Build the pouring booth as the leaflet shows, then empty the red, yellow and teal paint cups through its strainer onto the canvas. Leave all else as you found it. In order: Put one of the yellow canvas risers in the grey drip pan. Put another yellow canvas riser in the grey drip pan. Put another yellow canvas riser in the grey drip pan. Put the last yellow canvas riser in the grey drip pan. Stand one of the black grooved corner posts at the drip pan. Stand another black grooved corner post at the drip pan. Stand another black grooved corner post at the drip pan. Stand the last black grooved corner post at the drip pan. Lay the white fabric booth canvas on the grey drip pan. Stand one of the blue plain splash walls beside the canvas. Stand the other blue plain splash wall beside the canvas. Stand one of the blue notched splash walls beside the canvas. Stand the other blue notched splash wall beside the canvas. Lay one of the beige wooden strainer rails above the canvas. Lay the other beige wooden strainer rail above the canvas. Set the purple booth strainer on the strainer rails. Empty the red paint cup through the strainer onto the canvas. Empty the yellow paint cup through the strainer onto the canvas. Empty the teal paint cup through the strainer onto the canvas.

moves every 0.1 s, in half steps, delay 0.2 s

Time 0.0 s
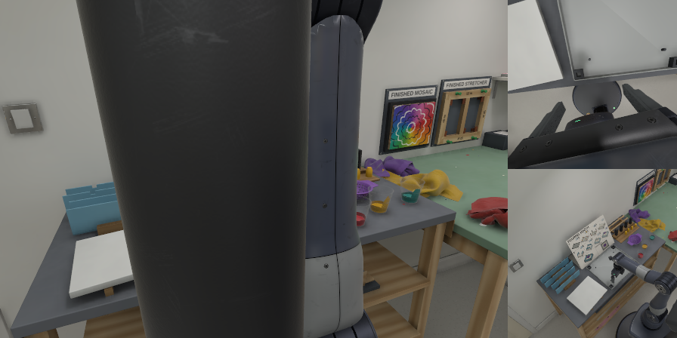C520 R487572398500600500587500549110e512486322

hold
R500494500
R500482500e500482500
R500466500e500464500
R502452500e500456500
R502448500e502458498
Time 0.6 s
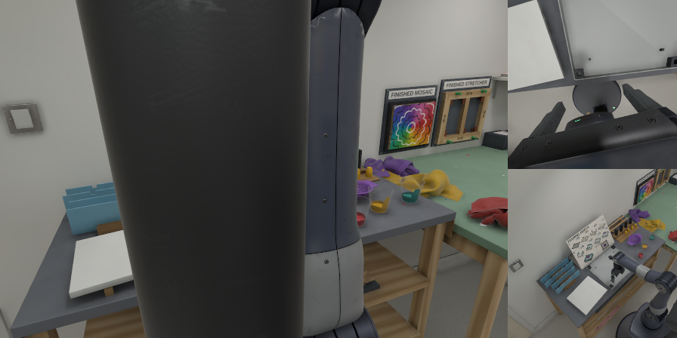C520 R487569398500600500587500549110e512484322

R502452500e502458498
R500458500e500460500
R500462500e500460500
R500464500e500460502
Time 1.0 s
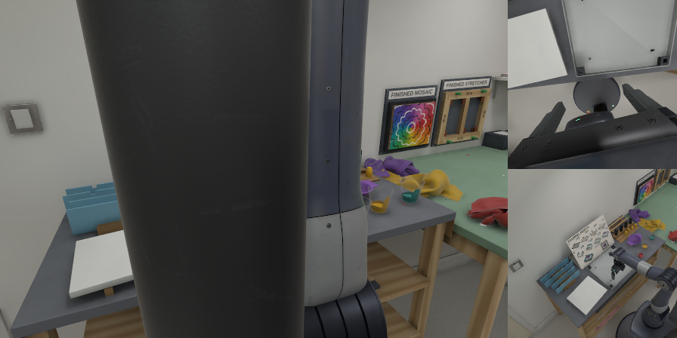C520 R487559398500600500587500549110e512475321

R502472500e499460504
R502486500e499474504
hold
hold
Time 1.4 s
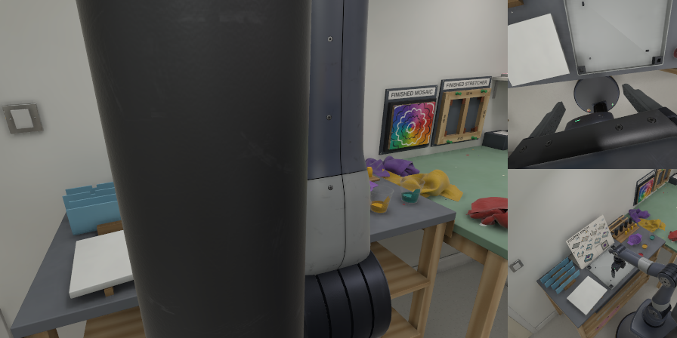C520 R487552398500600500587500549110e512466322

hold
hold
hold
B501495499
B501486496
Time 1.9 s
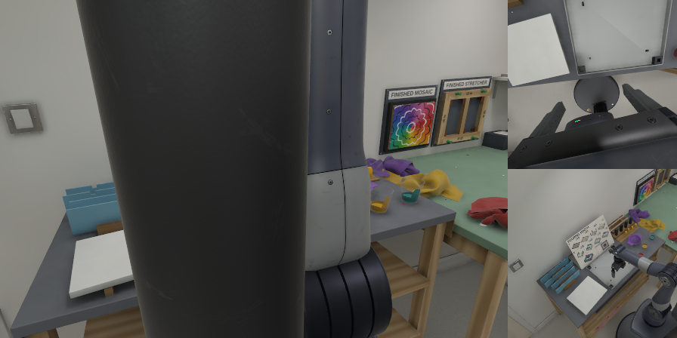C520 R487552398500600500587500549110e512465322

B502476494
B504466491
B505457489
B505449487
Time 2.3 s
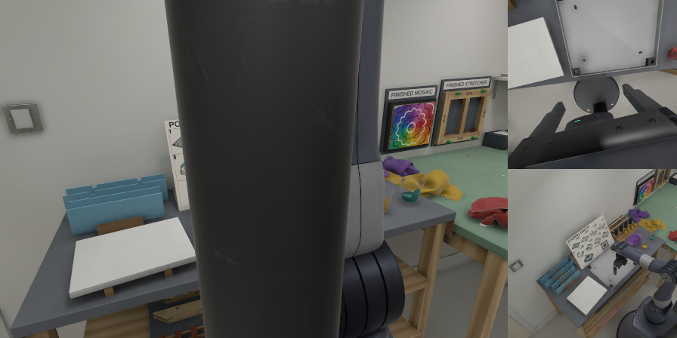C520 R494552402500600500588500548110e517465325

B505443485
B506438484
B507434483
B507433483
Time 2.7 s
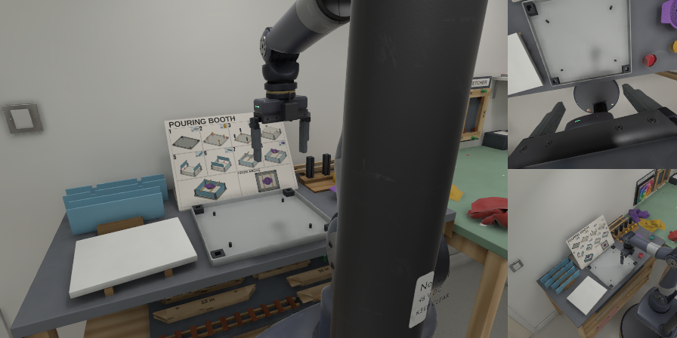C520 R517552417500600500590500544110e535465338

B506434483
B506436483
B506439484
B505444485
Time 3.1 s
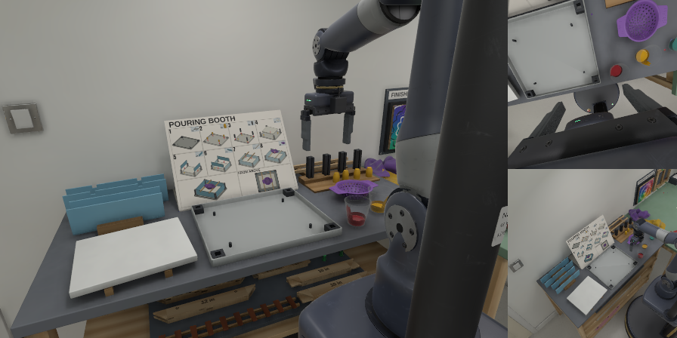C520 R547552434500600500592500540110e561465354

B505451487
B504460489
B504468492
B502478495
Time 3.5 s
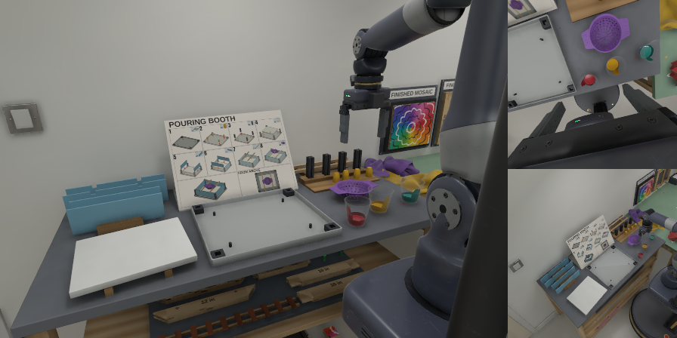C520 R573552446500600499593500536110e584465366

B501488497
hold
hold
hold
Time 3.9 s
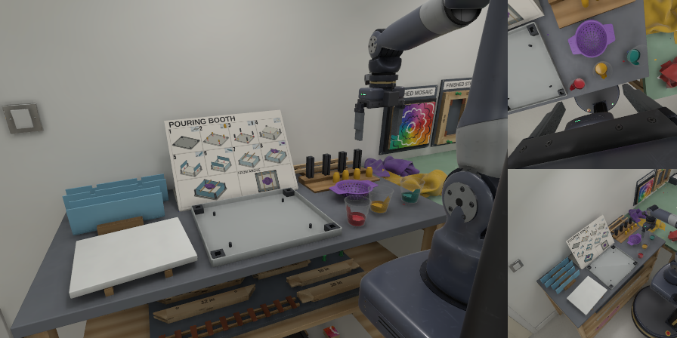C520 R582552450500600499594500534110e593465371

hold
hold
R508512521502500502500
R517526541507500503500
R524538565509500502500
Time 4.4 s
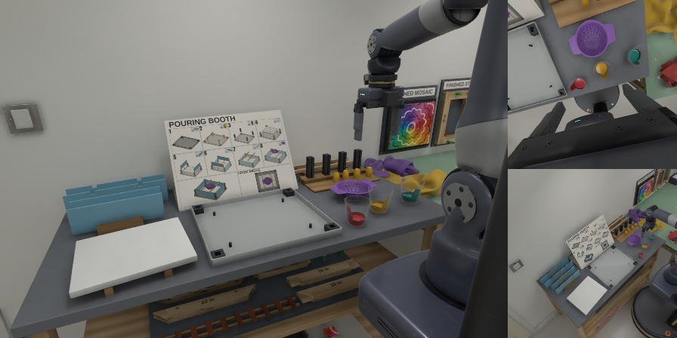C520 R581552450500600500594500534110e593465371

R528544576511500504500
R532550583511500504500
R532550585511500504460
R532550585511500504460
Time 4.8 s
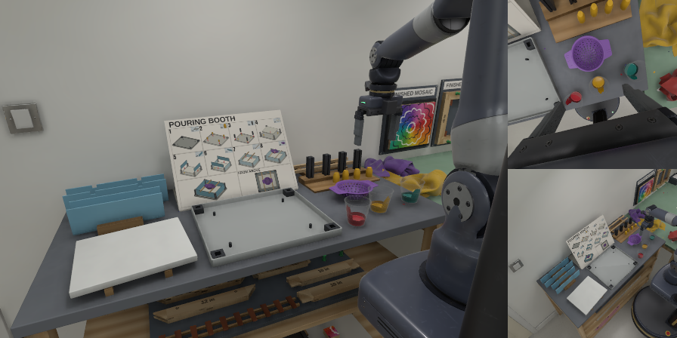C520 R585559463498600505594500534110e593467382

R532550583513500505460
R532548583513500505460
R532548583513502503460
R532550585513502503460
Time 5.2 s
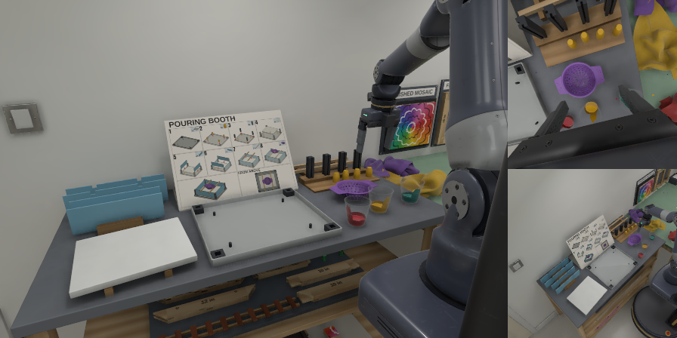C520 R592571481494599513594501535092e595472399

R530548584513500503462
R532550583513500503500
R529548582513500503500
R531546579513500503500
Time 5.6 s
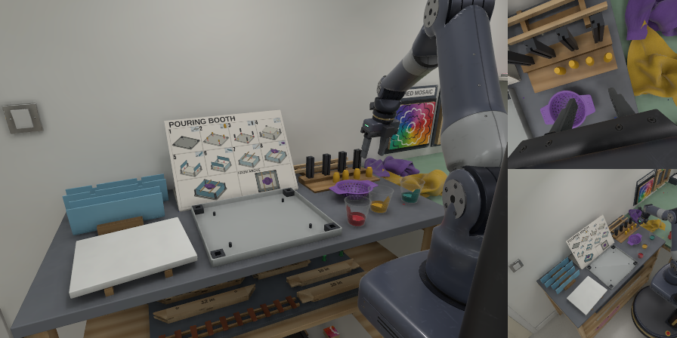C520 R599582500492597522594500534056e598481414

R527544572511500504500
R518542547509500502500
R509538523
R502518508502500502500
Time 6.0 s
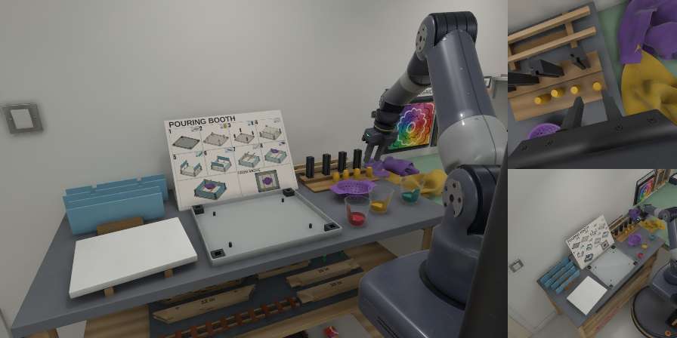C520 R606592517489595530594500534036e602492428

R500506500
R500498498
hold
hold
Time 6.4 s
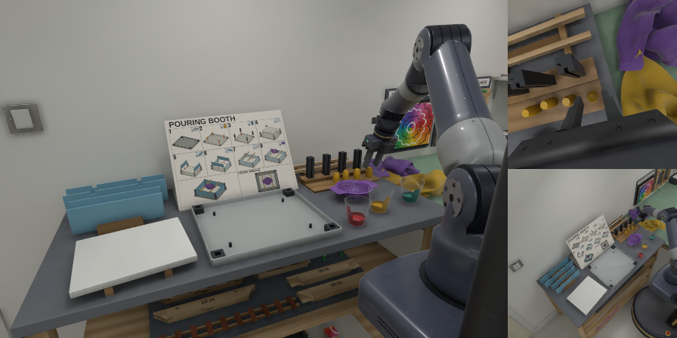C520 R607598520488594531594501534036e603496431

hold
hold
R501496496
hold
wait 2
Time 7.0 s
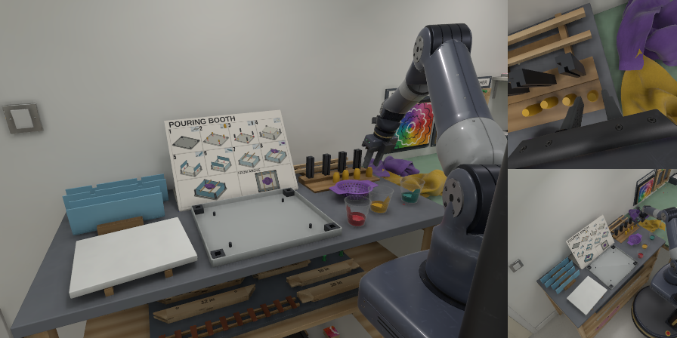C520 R607597520488594531594501534036e603496431

R498516498
R498534500502500498500
R498540500
R500534498
R500520498
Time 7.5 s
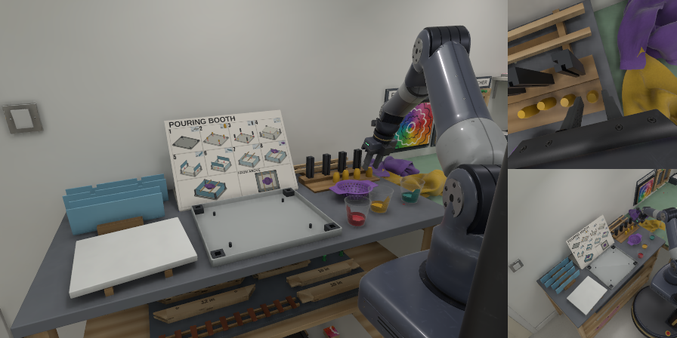C520 R606601520489594532594500534036e603498432

hold
hold
R500498498500500500464
hold
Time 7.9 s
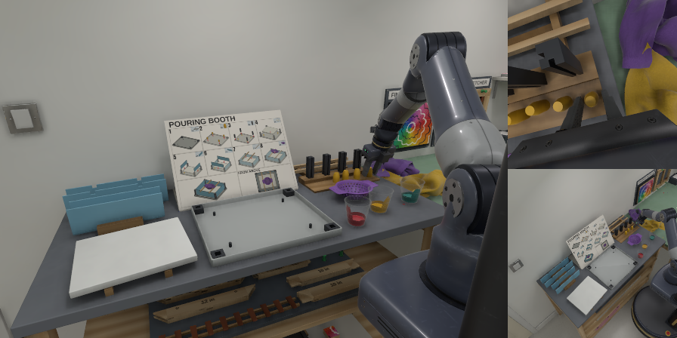C520 R606606520489594532594499534036e603500434

hold
R502498498
hold
hold
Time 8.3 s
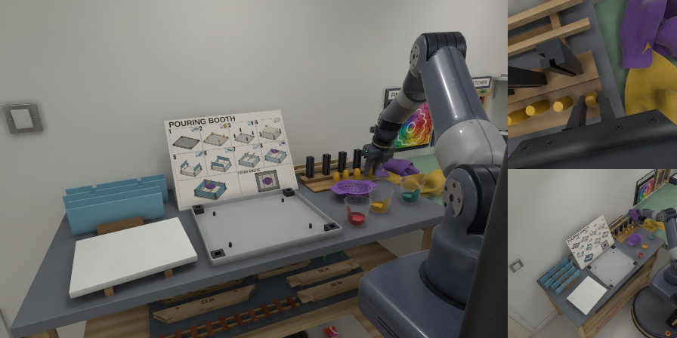C520 R606606520489594532594499534023e603500434

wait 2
R497472496
R494444489500502500500
R477432468500508500500
R458442443500512502500
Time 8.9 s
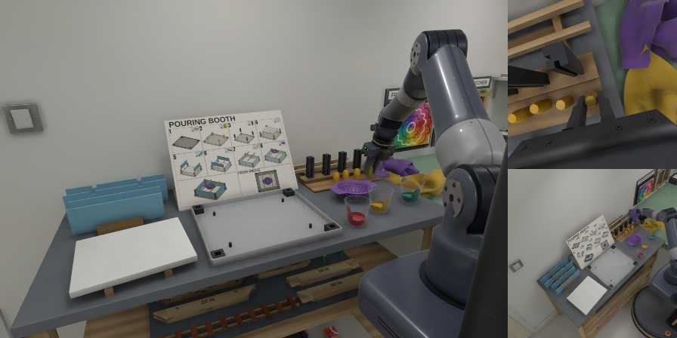C520 R606602520489594532594499534023e603499433

R442464426500516500500
R436486417500518500500
R433498416500518500500
R433500414498518500500
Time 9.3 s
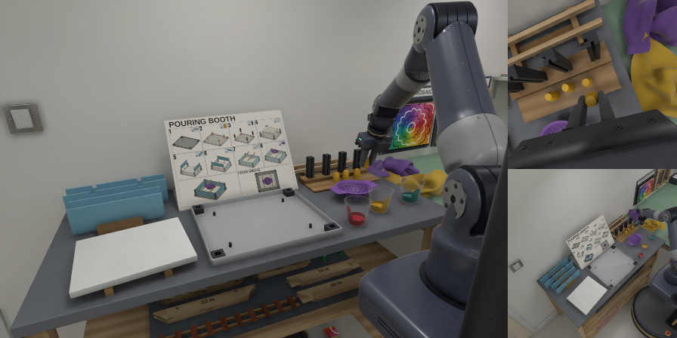C520 R596592507492594533597499524023e598487422

R433500414498520500500
R433498416500520500500
R438498419500518502500
R441500424498516502500
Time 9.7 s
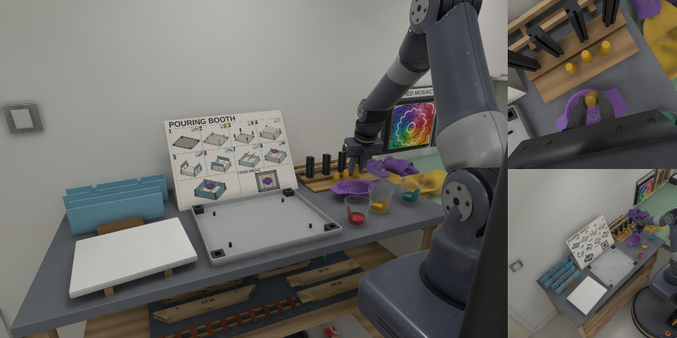C520 R581592489498594534600499510023e590478410

R450502435498516500500
R455500442500514500500
R450502435500516500500
R439504423500518500500
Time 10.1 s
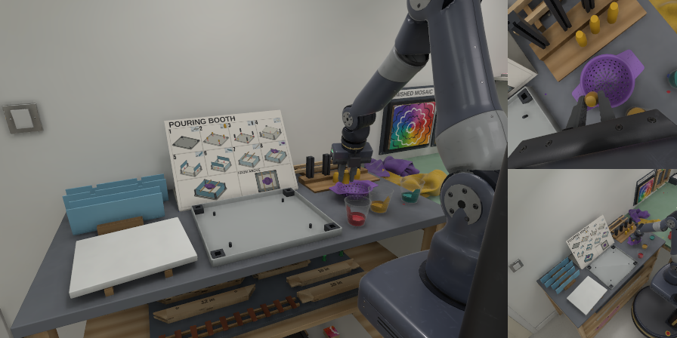C520 R569592474502594534600499498023e584474401

R433506416500518502500
R435508415498520502500
R435512415498520502500
R433514416500520500500
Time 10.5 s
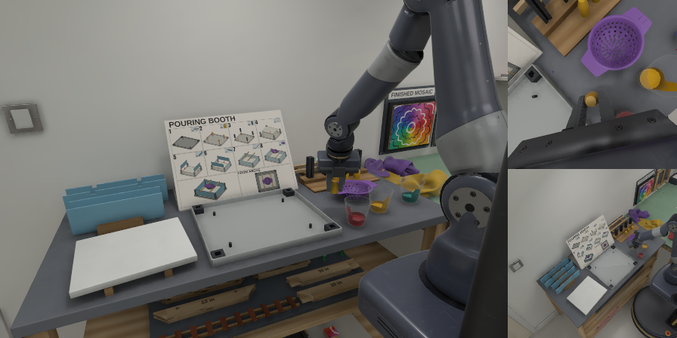C520 R555593457506594534599499485023e578471393

R433516416500520500500
R439516421498518502500
R455520440498514502500
R472524463498510502500
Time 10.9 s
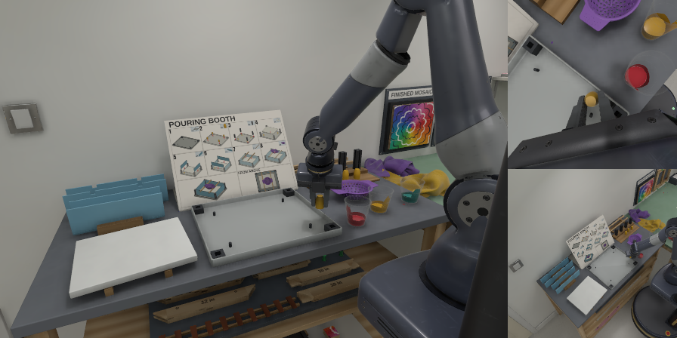C520 R541597439511594533596499471023e570471387

R486518482
hold
hold
hold
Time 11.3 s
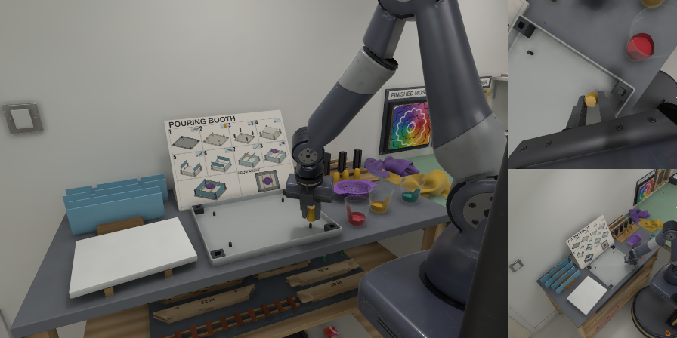C520 R535600432512594532594500465023e564473385

hold
hold
hold
R502500502
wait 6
R500508500
R500516500
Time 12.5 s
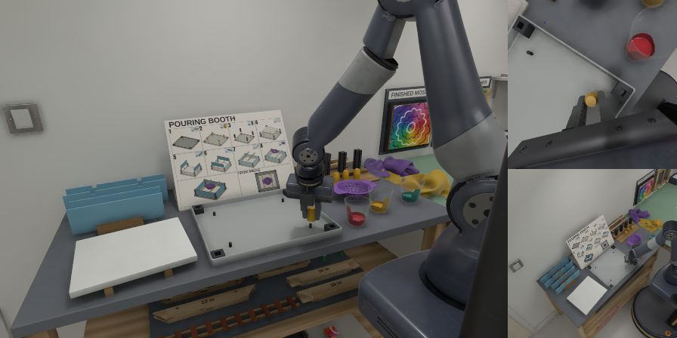C520 R535601432512594532594500465023e564473386

R500520502
R500520502
R500520500
R502518500
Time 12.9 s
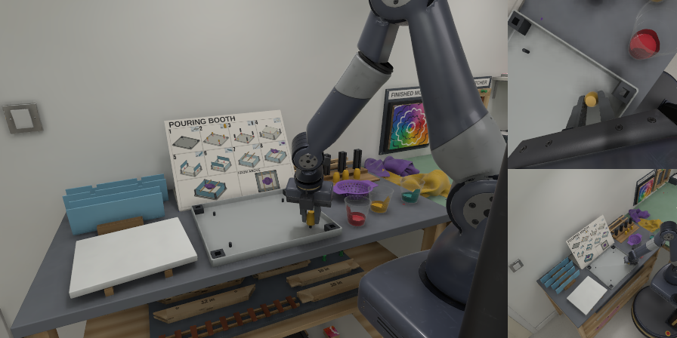C520 R535604432512594532594500465023e561475387

R502510500
hold
hold
R502502500500500500513
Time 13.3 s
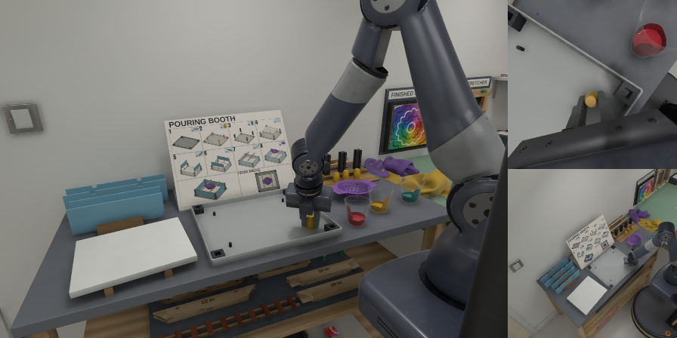C520 R535607432512594532594500465023e559476389

hold
hold
hold
R502484502
R502460502
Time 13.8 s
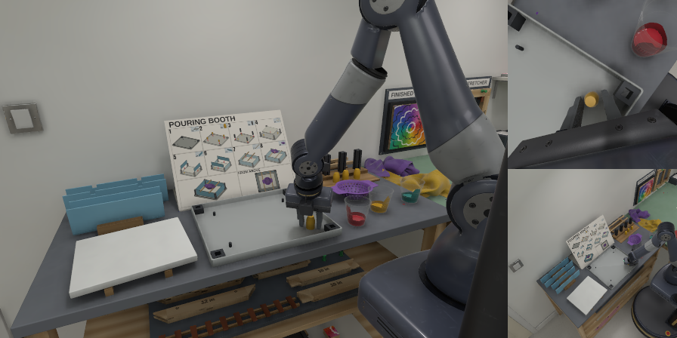C520 R535607432512594532594500465036e558477389

R513446516500496500500
R531448541500490500500
R546462566500486500500
R556480580500482500500
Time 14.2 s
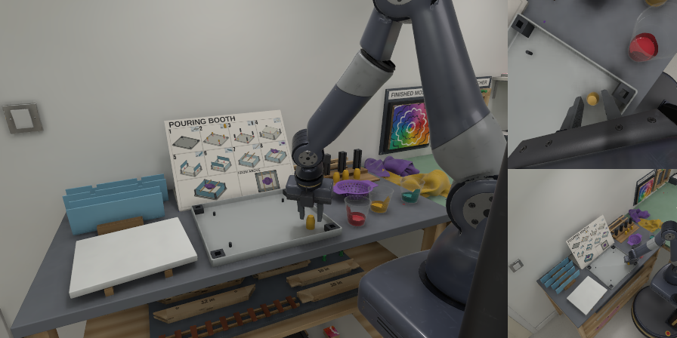C520 R536600433512594532594500467036e564473386

R561492585500480500500
R561496585500480500500
R561498587500478500500
R561498587502478498500
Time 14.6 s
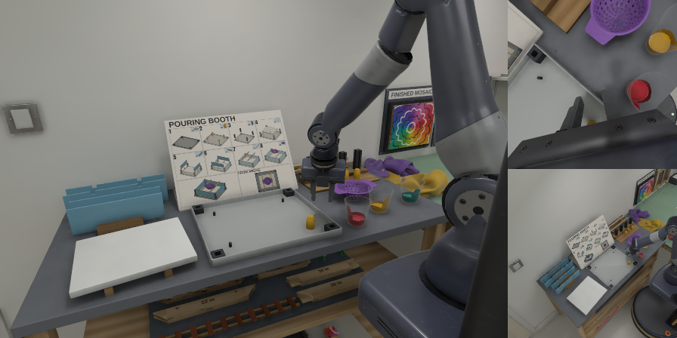C520 R547595450507594533598500479036e573472390

R561496587502480498500
R561496585500480500500
R561496585500478500500
R561498585502478500500
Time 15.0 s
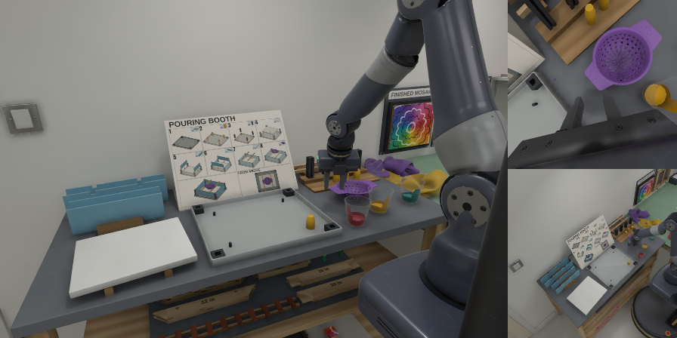C520 R560595469502594534600500494036e579474399

R561496587502478500500
R561496585500478498500
R561496587500478498500
R559496586502480500500
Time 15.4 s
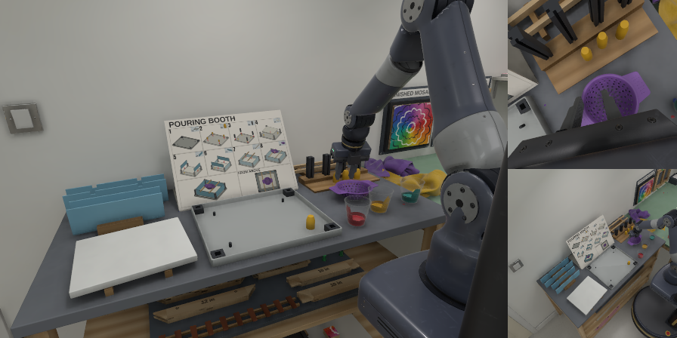C520 R573594488496594533599500510036e586478410

R558496584502480500500
R558496580500480500500
R549506567500484500500
R531520542502490500500
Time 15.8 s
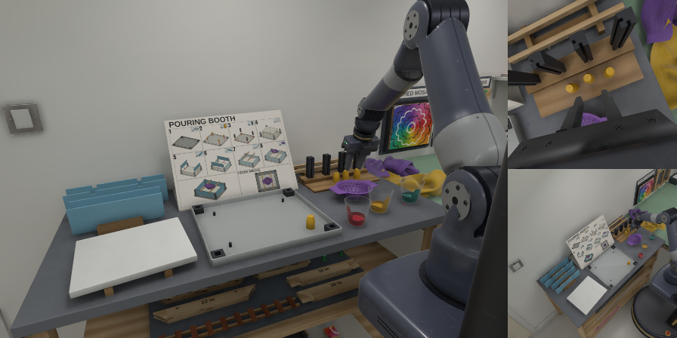C520 R586594507492594532597500526036e593486421

R514522518
R505510505502498500500
hold
hold
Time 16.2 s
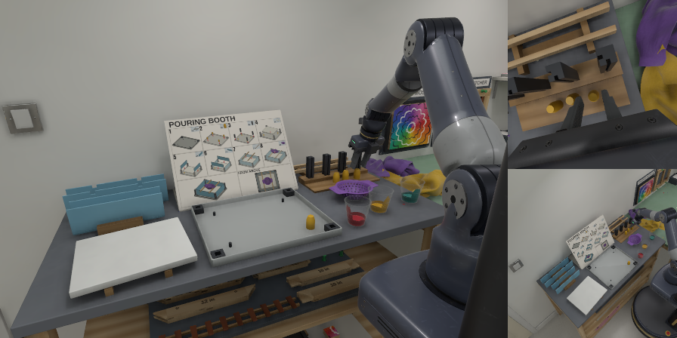C520 R594597517489594531594500534036e597493429

hold
hold
R500498498
R497496496
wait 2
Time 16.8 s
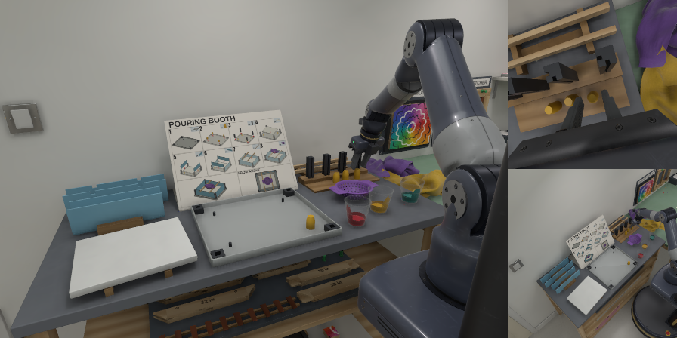C520 R594597517489594532594500534036e597494429

hold
R499518496
R499536496
R500540498
R502534498
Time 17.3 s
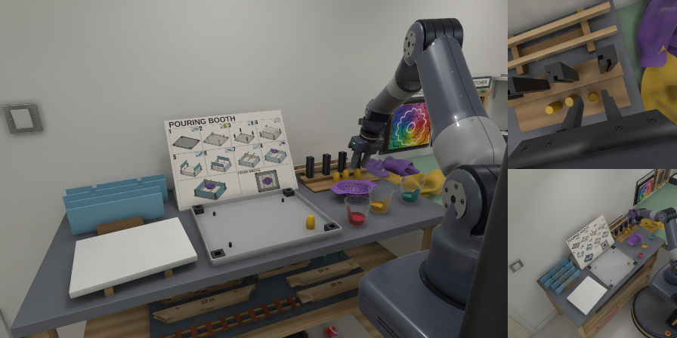C520 R594599517489594532594500534036e597494429

R502520498
hold
hold
R500498498500500500464
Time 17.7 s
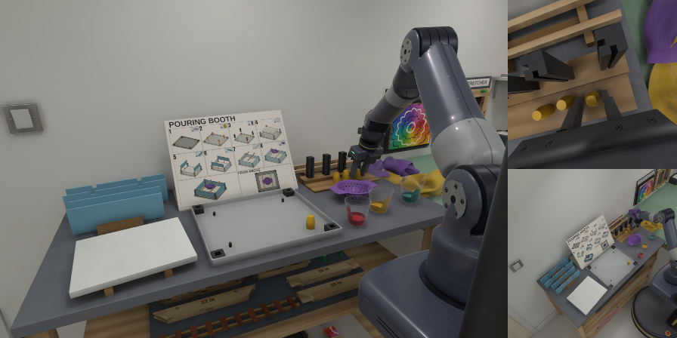C520 R593606517489594532594500534036e597497432

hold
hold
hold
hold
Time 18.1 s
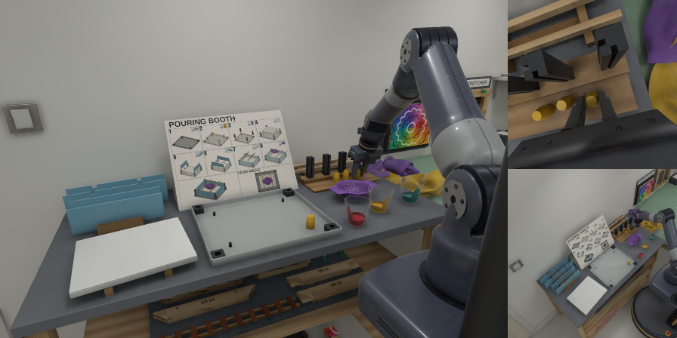C520 R593606517489594532594500534024e597497432

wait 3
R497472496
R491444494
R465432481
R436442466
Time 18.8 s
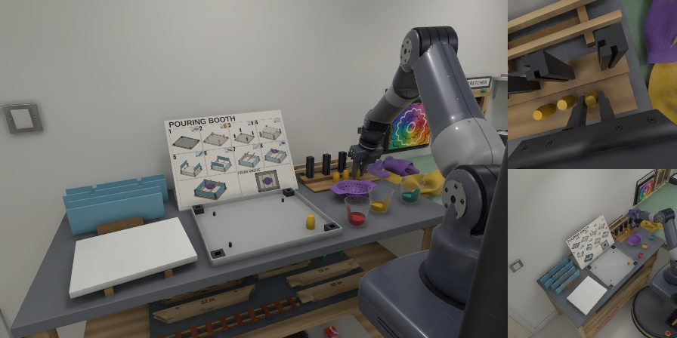C520 R593604517489594532594500534023e597496432

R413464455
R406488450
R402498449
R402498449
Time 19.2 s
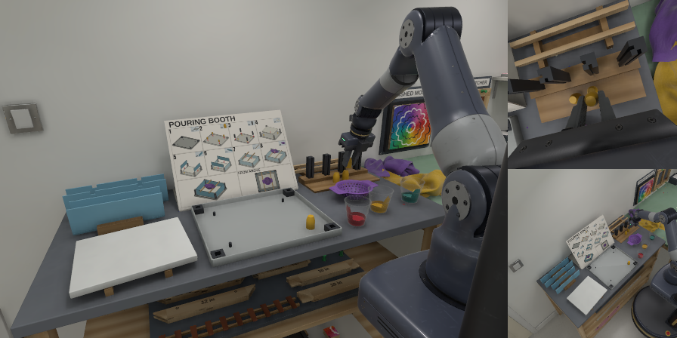C520 R581593511489594532594500534023e591488423

R402498449
R402500449
R402498451
R403498449
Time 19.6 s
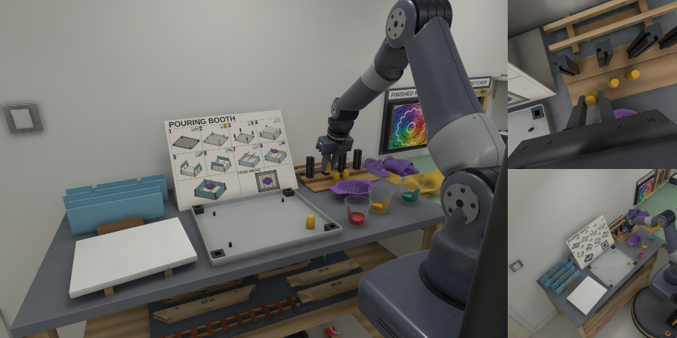C520 R559592500489594532594499534023e581484417

R406498450
R415500456
R427500462
R431500465
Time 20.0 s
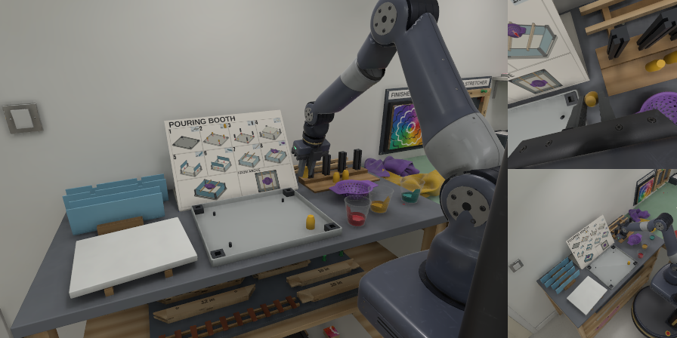C520 R537592489489594532594499534023e571483411

R422500459
R411502453
R404502451
R402504449
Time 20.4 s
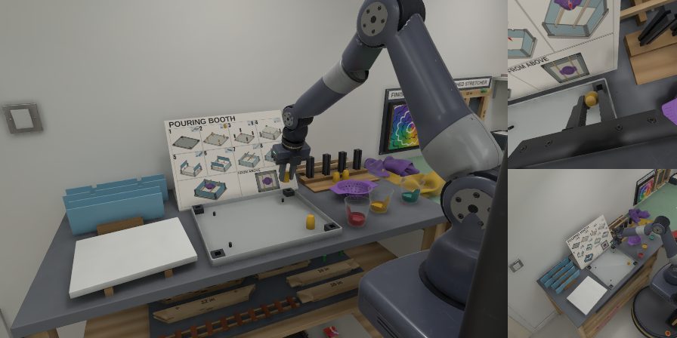C520 R521593481489594532594499534023e563483408

R402506451
R403510449
R404510451
R404510451
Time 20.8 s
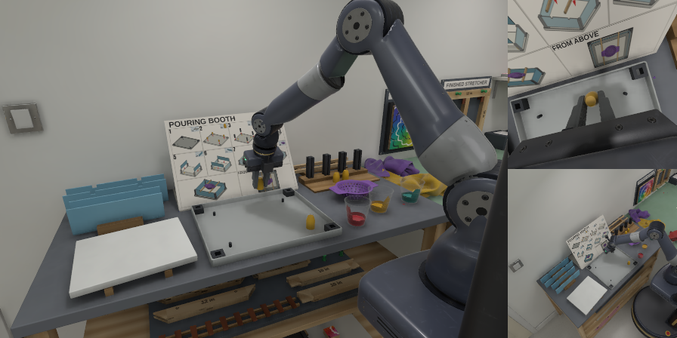C520 R499594470489594532594499534023e552487404

R404510451
R409512454
R433518463
R458520476
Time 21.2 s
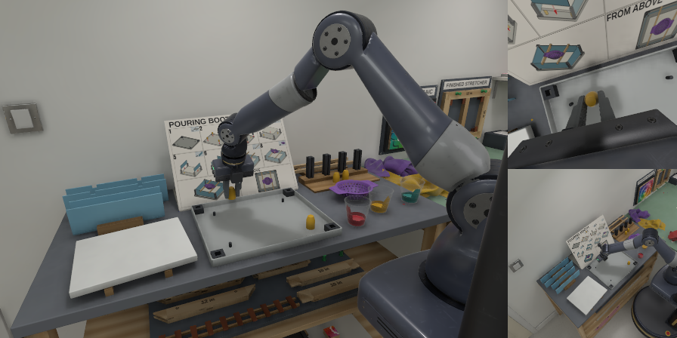C520 R477597460489594532594499534023e540493400

R481512490
hold
R502498500
hold
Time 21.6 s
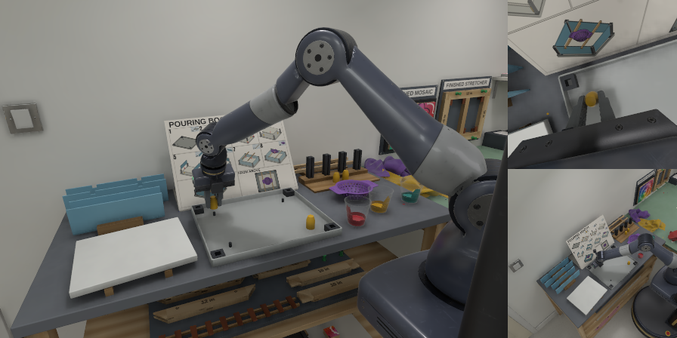C520 R466601454489594532594499534023e533499399

hold
hold
R504498499
R504498501
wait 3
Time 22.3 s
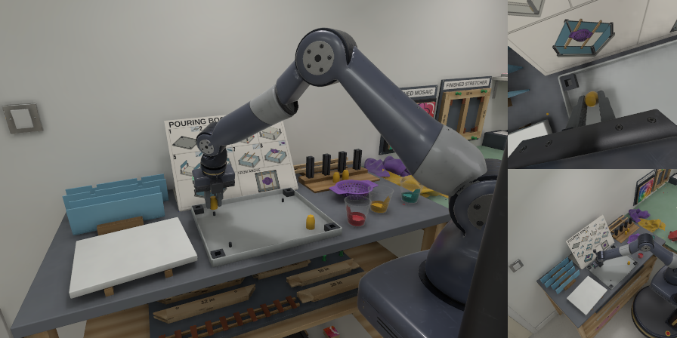C520 R466601455489594532594499534023e533499399

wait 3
R502506498
R502514498
R502520498
R502520500
R504518499
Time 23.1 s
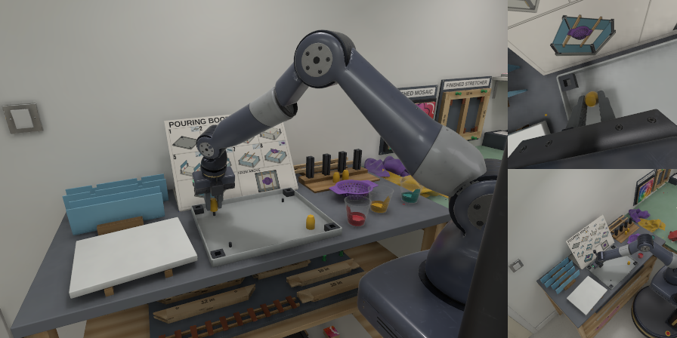C520 R466603454489594532594499534023e533499399

R502516500
hold
R502502500
hold
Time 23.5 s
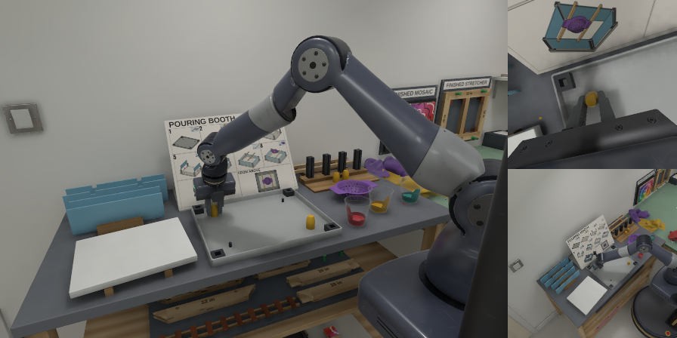C520 R466607455489594532594499534023e532502400

hold
R502500500500500500513
hold
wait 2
R504484499
